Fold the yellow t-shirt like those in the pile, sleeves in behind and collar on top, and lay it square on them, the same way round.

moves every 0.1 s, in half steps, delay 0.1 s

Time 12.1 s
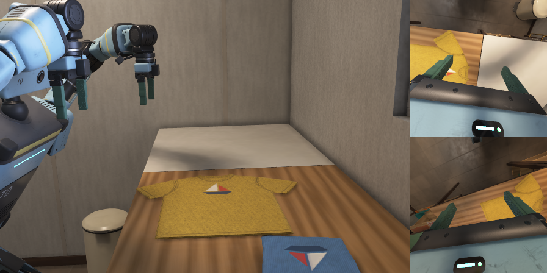C513 R420538481500600501509499600110e392520419 L448547589501600499509501600110e388510635

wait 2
R500502500 L500502500
Re499494496 Le499492502
Re498490493 Le499486504
Re498488493 Le501484504
Re498488493 Le501484504
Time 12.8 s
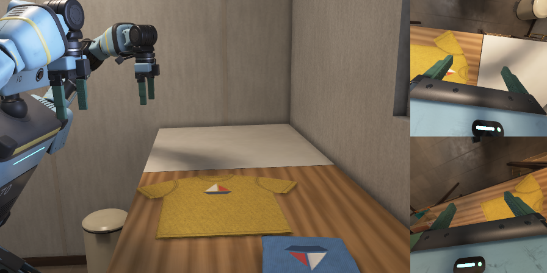C513 R420538481500600501509499600110e391519418 L448547589501600499509500600110e388509636

R502502501e498484493 Le500480506
Re497482491 L500502500e500476506
Re497480491 Le500474506
Re497480491 Le500474506
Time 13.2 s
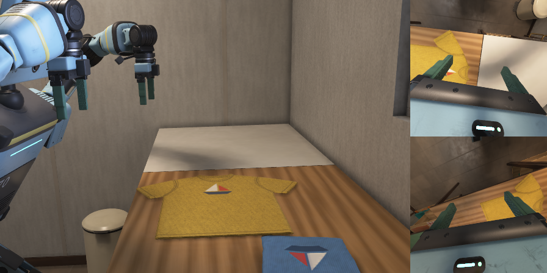C513 R420538481500600501509499600110e391515417 L448548589501600499509500600110e388504637

Re497478491 Le500472506
Re497478491 L500502500e501472504
R500502500e499480491 Le501472504
Re499480491 Le503474505
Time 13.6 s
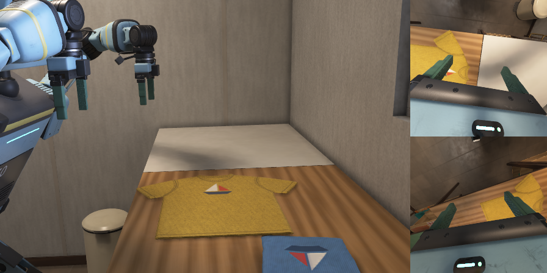C513 R420538481500600501508499600110e390510415 L448548589501600500509500600110e388498638

Re498478493 Le503472505
Re498476493 Le503472505
Re498476493 Le503470503
Re498474493 Le503470503
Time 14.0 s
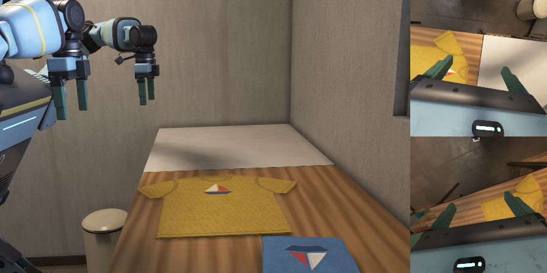C513 R420538481500600501509499600110e390505413 L448548589501600500509500600110e389492639

Re497474495 L498500499e503468503
Re497472495 Le504468501
R500500500e497472495 Le504468501
Re497476497 L499500502e504472499
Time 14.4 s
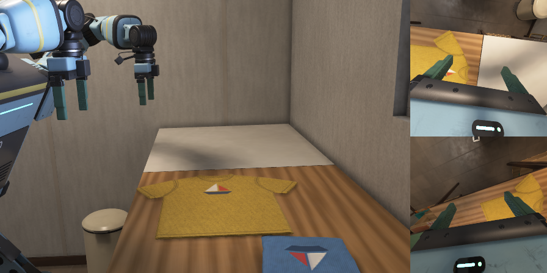C513 R420538481500600501509499600110e389498411 L448548589501600500509500600110e390483639

Re499482497 Le503478499
R500498500e498486499 L500498500e503484499
Re498488499 Le501486498
hold
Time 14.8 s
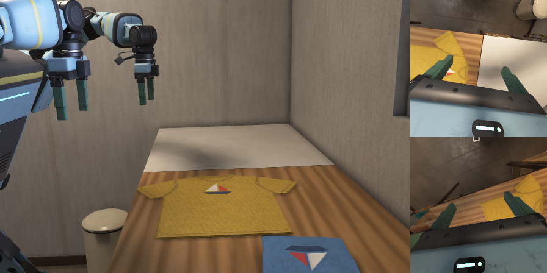C513 R420538481500600501508499600110e389495411 L448548589501600500509500600110e391479639

hold
hold
hold
hold
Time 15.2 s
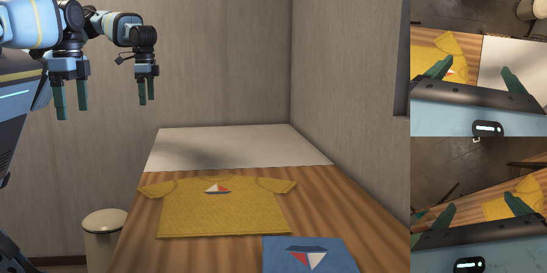C513 R420538481500600501509499600110e389495411 L448548589501600500509500600110e391479639

hold
B502500501
B512499505
B526497510
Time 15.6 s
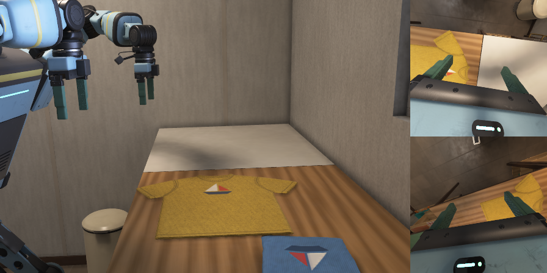C513 R421538482500600501508499600110e391495411 L448547590501600500508500600110e392479639

B540495515
B550495519
B556495522
B557495522
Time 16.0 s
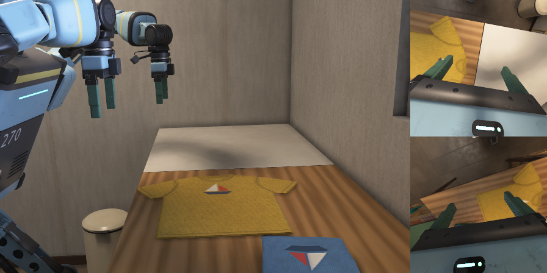C513 R441538483500600501503499600110e409495411 L463548592501600500503500600110e401479639

B552495520
B543495517
B530496512
B515498506
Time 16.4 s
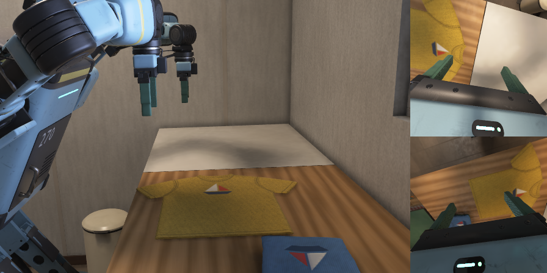C513 R466538486499600501498499600110e439495412 L482548596500600500498500600110e417479639

hold
hold
hold
hold
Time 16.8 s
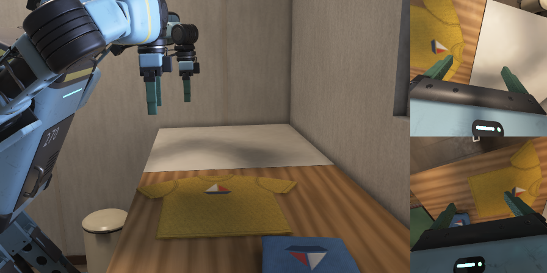C513 R466538486500600501497499600110e444495413 L482547597501600500497500600110e419479640

hold
hold
hold
hold
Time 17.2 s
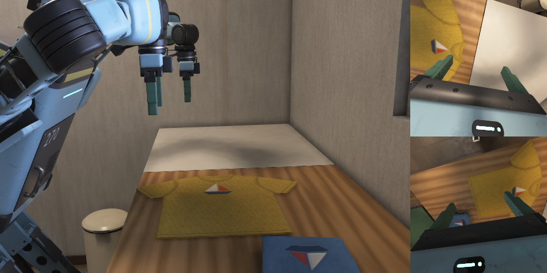C513 R467538486500600501497499600110e444495413 L482547597501600500497500600110e419479640

hold
hold
hold
L501500503
L502500507499500497500
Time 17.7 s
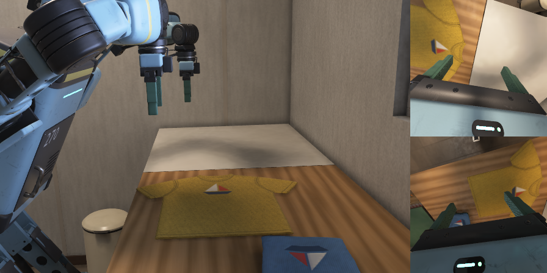C513 R467538486500600501497499600110e444495413 L482547597501600500497500600110e419479640

L504500514497498495500
L506500519496498492500
L507500523494498492500
L508500528494496492500
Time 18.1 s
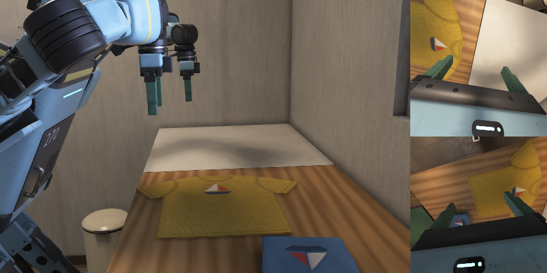C513 R467538486500600501497499600110e444495413 L483548599504600498496502600110e417480642

L511502531493496489500e475510523
L512502534492496487500
L510502539492496485500
L511506542491496484500
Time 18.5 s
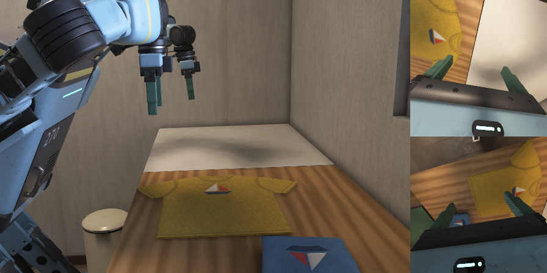C513 R467538486500600501497499600110e444494413 L485548606512599493494508599110e412483648

L513508544489494482500e463532534
L513510544489494482500e459532533
L511510544490496480500e459540535
L511514544488496479500e458548537
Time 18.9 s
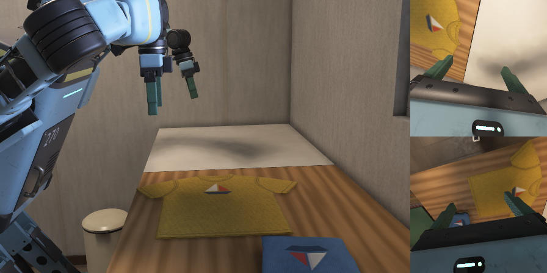C513 R467538486500600501497499600110e444495413 L488549616526596486492517598110e404490655

L509518541486496478500e459556535
L511520537487498477500e459564533
L513524532487498475500e463570530
L514526528485498474500e464574526
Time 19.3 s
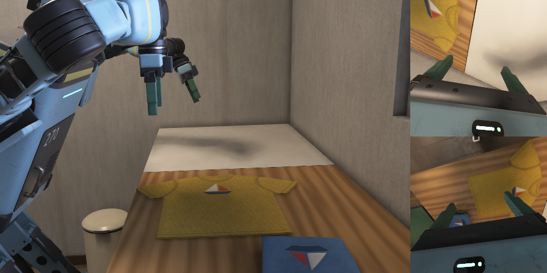C513 R467538486500600501497499600110e444495413 L490553625541588477493528596110e395503663

L513528523485498476500e465582522
L513532519487498477500e472586516
L513536517489500477500e477592511
L516542516490502480500e482596503
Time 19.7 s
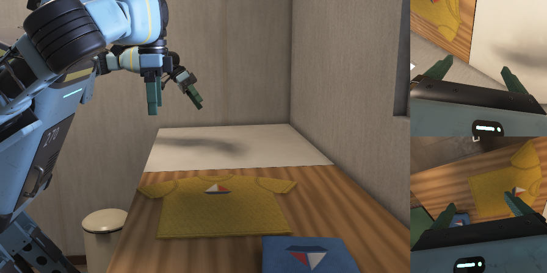C513 R467538486500600501497499600110e444495413 L493560630557576469498539592110e388520668

L519552513492502485500e497598497
L521560505496504492500e507594492
L521564494499508497500e520586485
L522566486502512501500e530580480
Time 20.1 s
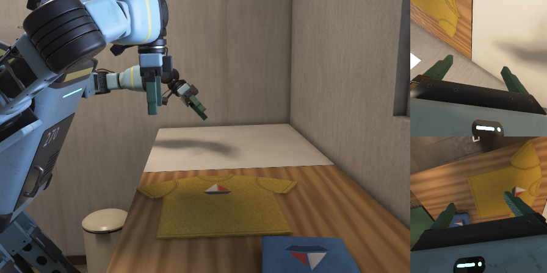C513 R467538486500600501497499600110e444495413 L498572632564567463506544590110e388546667

L525564477503514503500e539568477
L527562463504518506500e549558474
L529556451506522506500e558550471
L531552439508526507500e563542468
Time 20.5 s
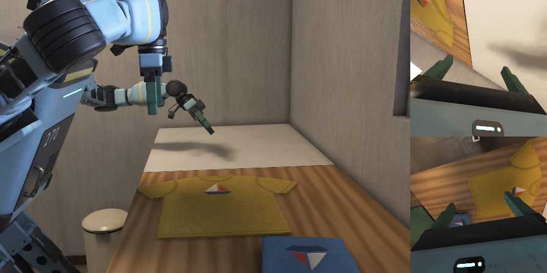C513 R467538486500600501497499600110e444494413 L503585627559569458514542589110e395557663

L532544430511528506500e569534464
L533536427513530504500e574526461
L532528422515534505500e577516460
L531520420516536503500e577506458
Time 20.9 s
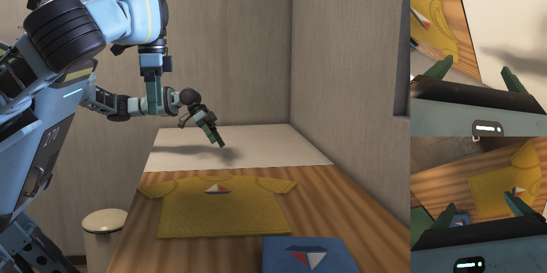C513 R467538486500600501497499600110e444495413 L510595612546575452532536588110e410565655

L529512421518536502500e576496456
L525508424520538503500e574488455
L522504427523538501500e574480455
L521500431523540499500e570474454
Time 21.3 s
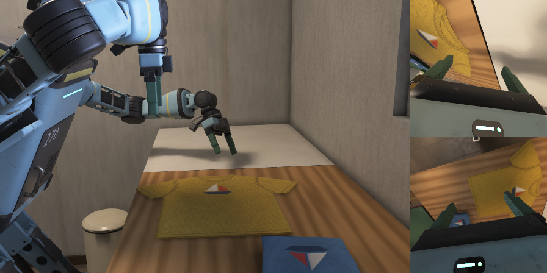C513 R467538486500600501497499600110e444495413 L516598595530583452555526579110e427564645

L517496436523540499500e566468453
L515494442525540502500e563460451
L511492449525540502500e556458453
L508492456523540499500e548458457
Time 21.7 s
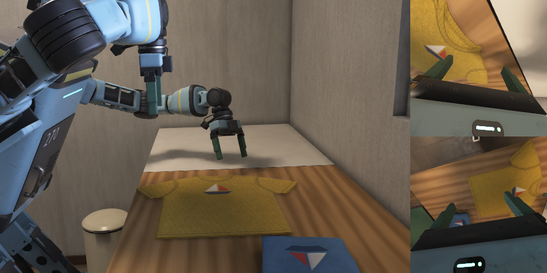C513 R467538486500600501497499600110e444495413 L520597580516591462577512562110e442557635

L508492465523538501500e542458457
L507490473521536501500e539458458
L507488479519532500500e534458463
L507488485518530502500e527460465
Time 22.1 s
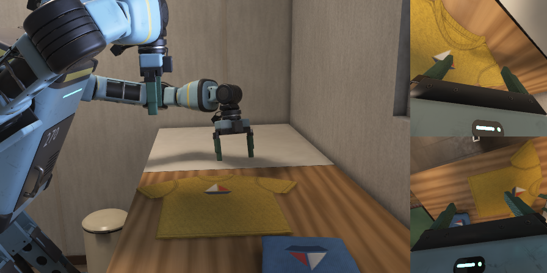C513 R467538486500600501497499600110e444495413 L522595572507596475592504539110e451548625

L507486492518526502500e524462466
L506484494516524501500e521466469
L507484498515522501500e515468475
L507486498513518500500e511470479
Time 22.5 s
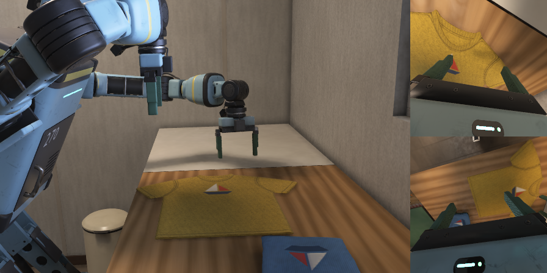C513 R467538486500600501497499600110e444495413 L523592570501599487598501519110e457540618

L506486500513514500500e511472479
L506486502510512501500e508478482
L505486504508510501500e504482489
L504490501506508500500e503486491
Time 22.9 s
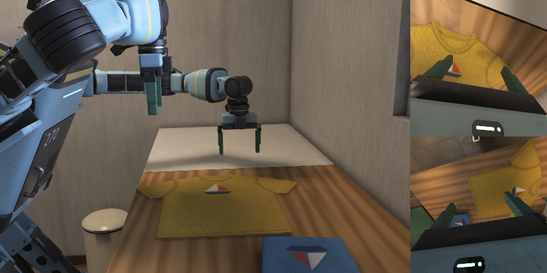C513 R467538486500600501497499600110e444495413 L525589570500600496600500507110e459534613

L504494501504506499500e503490492
hold
L502498501502502501500
L500500500
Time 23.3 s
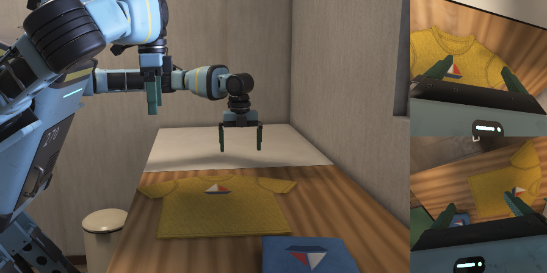C513 R467538486500600501497499600110e444494413 L525587570500600499600500503110e460532612

hold
hold
R507504498500504500495 L500502500500500500495
R516508495500510500490 L500504500500500500490
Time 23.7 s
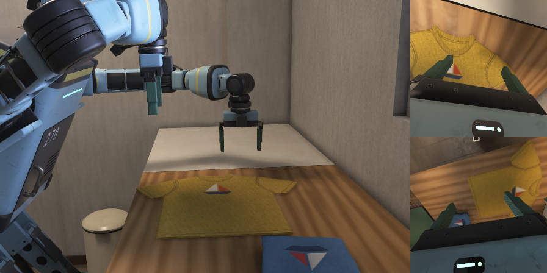C513 R467538486500600501497499600110e444495413 L525587570500600500600500502110e460532611

R528512492500514500500 L500506500
R535516491500518500496 L500506500500500500496
R541522491500524500500 L500508500
R548528489500528500496 L502510501500500500496
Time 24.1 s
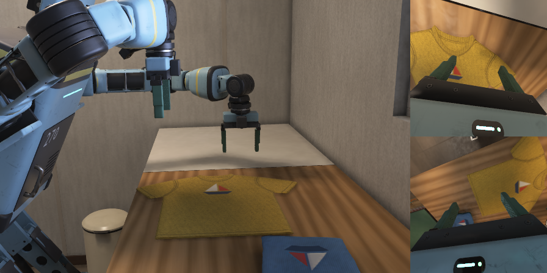C513 R473540485500600501507499600096e445496413 L525588570500600500600500502096e460532611

R555532487498530499500 L503510499
R558536486498534499495e510510508 L501512498500500500495
R557538487500534500500 L501512498
R554538489501534498496 L502512501500500500496
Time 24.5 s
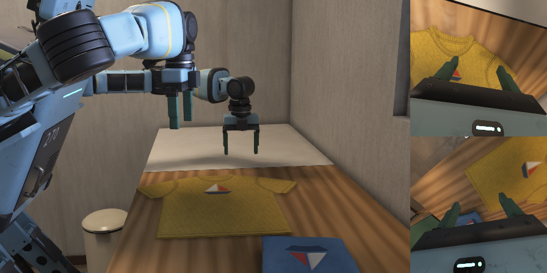C513 R486549482499600501533500594087e448500415 L526591570500600500600500502087e460534610

R553542488499536497500 L502512501
R553544488498536499496 L500514500500500500496
R550546489500534500500 L502512501
R547546491501534498496 L502512501500500500496
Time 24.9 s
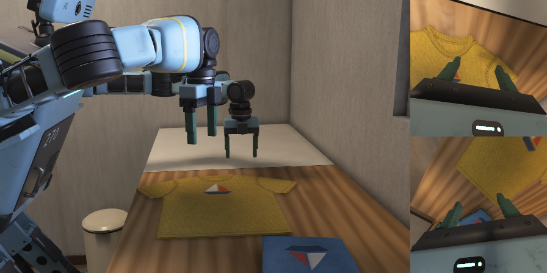C513 R496556479500600500554500584079e451503417 L526594570500600500600500502079e460535610

R546546490499536497500 L503512499
R544546494500536500495e516516520 L501512498500500500495
R542550493500534500500e515514520 L500512500
R540550494498534499496e516522520 L502512501500500500496
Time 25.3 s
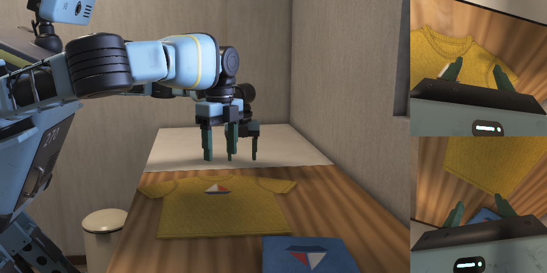C513 R506567478500600500575500566070e455508420 L526596570500600500600500502070e460536609

R540550494499536497500e515526518 L502512501
R537550496501534498496e516524520 L501512498500500500496
R535554497500532500500 L501512498
R532556498500530500496 L503510499500500500496
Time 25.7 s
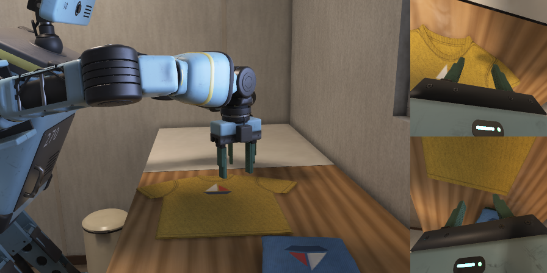C513 R515578476500600500590500544062e458513425 L527599570500600500600500502062e460538609

R532556498501530498500 L502512501
R528560497499530497495 L500512500498500499495
R526558498498526499500 L501512498
R521554501500524500496 L503510499500500500496
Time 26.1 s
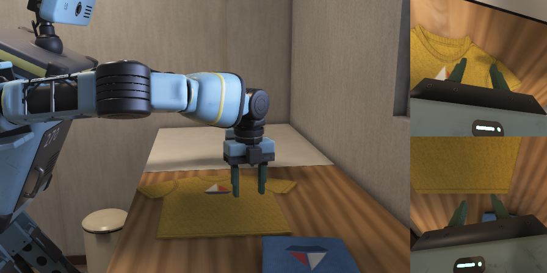C513 R523592476500600500598500520053e462522432 L527602570500600499600500502053e460539608

R516546501501520498500 L500508500
R513538500501516498496 L500506500500500500496
R511528499500512500500 L500506500
R508520501500508500500
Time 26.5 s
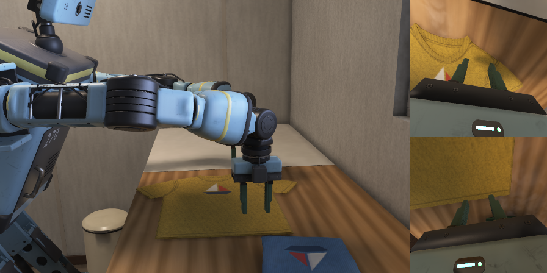C513 R526601476500600500600500507045e464527435 L527603570500600500600500502045e460540608

R504512501500506500500
hold
hold
hold
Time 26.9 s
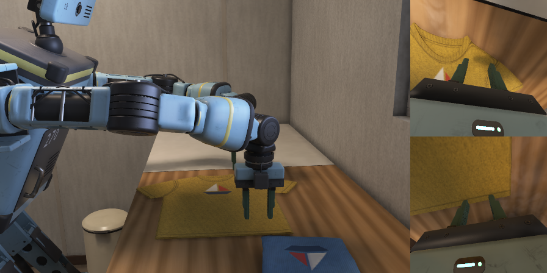C513 R527604476499600500600501502045e464529436 L527604570500600500600500502045e460540608

R500502500 L502502501
R502506501 L502508501
R504510501 L500512500
R506510502 L502512501
R506510502501498498500 L502510501
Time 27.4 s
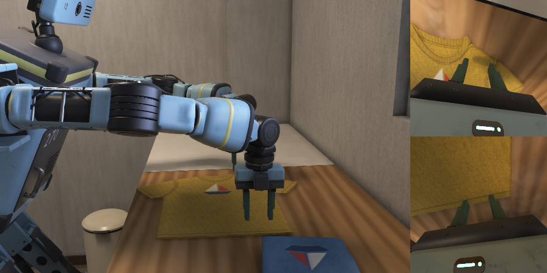C513 R527605476500600500600500502045e464529437 L527605570500600500600500502045e460541607

R506510502 L500510500
R504510499 L500510500503498499500
R504510501 L502512501e502498494
R506510502 L503512499500500500500
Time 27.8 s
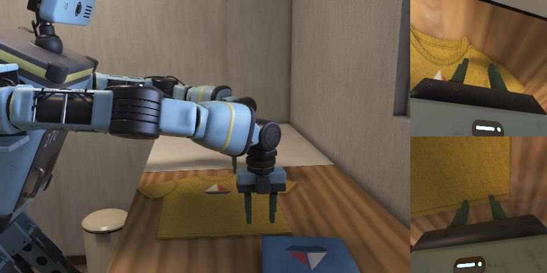C513 R529607476500600500600500503045e465531438 L528607570500600500600500503045e460542607

R504508499 L502506501
L500504500
R500500500
hold
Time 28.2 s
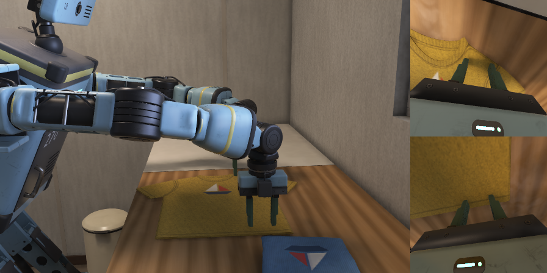C513 R529609476500600500600500503045e465532439 L528609570500600500600500503045e461542606

hold
R500502500 L500502500
R500504500 L500504500
R500506500 L500506500
R500508500 L500506500
R500508500 L500506500
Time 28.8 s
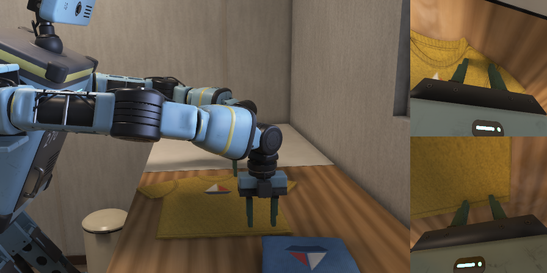C513 R529610477500600500600500503045e465533439 L528610570500600500600500503045e460543606

R500506500 L500506500
R502506501 L500508500
R502506501 L500508500
R500506500
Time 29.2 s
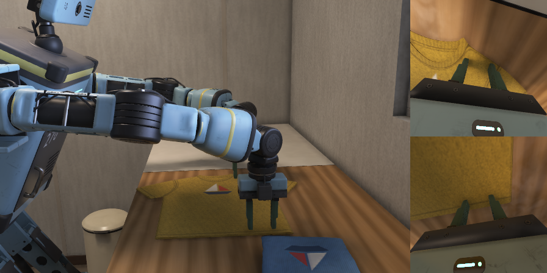C513 R529611476500600500600500503045e465534440 L528611570500600500600500503045e460543605

hold
hold
hold
L500506500
R500504500
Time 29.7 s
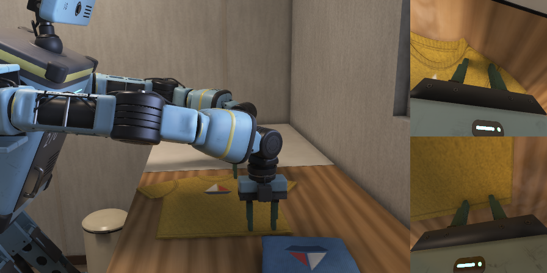C513 R529612476500600500600500503045e465534440 L528611570500600500600500503045e460544605

R500506500
R500508500
R502508501 L500508500
R500508500
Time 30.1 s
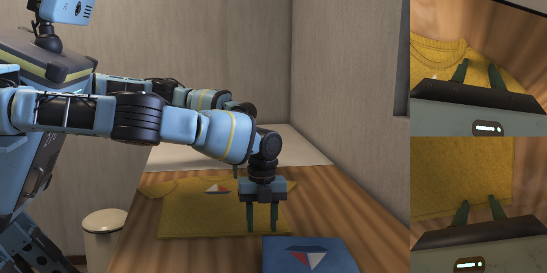C513 R529613476501600500600499503045e465535440 L528611570500600500600500503045e460544605

R500508500
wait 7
R500508500499500502496 L500506500500500500496
hold
R500506500 L499508502
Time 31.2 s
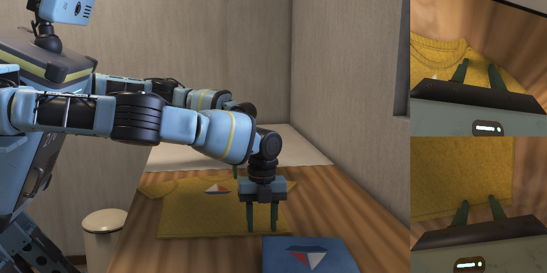C513 R529613477500600500600500503044e465535440 L528611570501600500600499503042e460544605

R500508500500500500500
R500508500500500500496 L500508500500500500496
hold
hold
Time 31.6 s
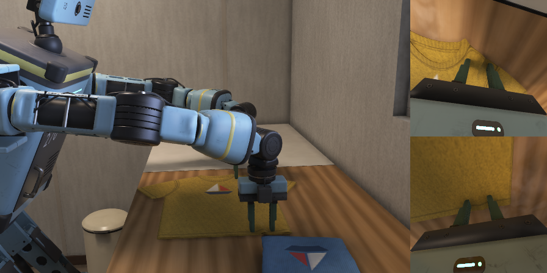C513 R530613477501600500600499503038e465535440 L528611570501600500600499503038e460544605

hold
R500508500500500500496 L499508502502500501496
hold
hold
R498508499499500502500
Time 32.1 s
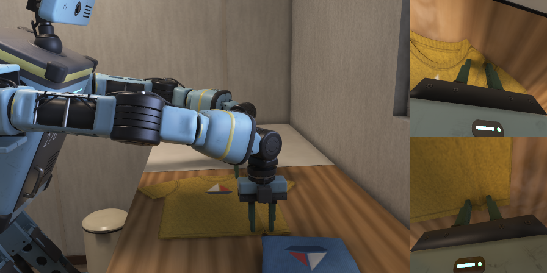C513 R530613477501600500600499503034e465535440 L528611570501600501600499503034e460544605

R498508499499500502496 L501508503500500500496
hold
R501508498
hold
R501508498500500500496 L499510502500500500496
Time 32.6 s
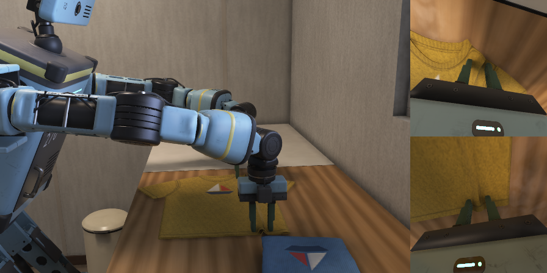C513 R529613477501600500600499503030e465535440 L528611570501600500600499503031e460544605

hold
hold
hold
R500508500499500502496 L502508501501500503496
hold
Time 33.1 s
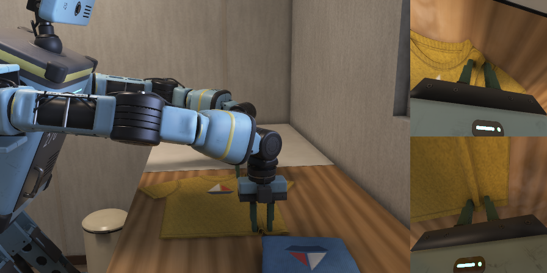C513 R529613477501600500600499503023e465535440 L528611570501600500600499503023e460544605

L499508502500500500500
L499510502
R500508500500500500496 L499508502500500500496
hold
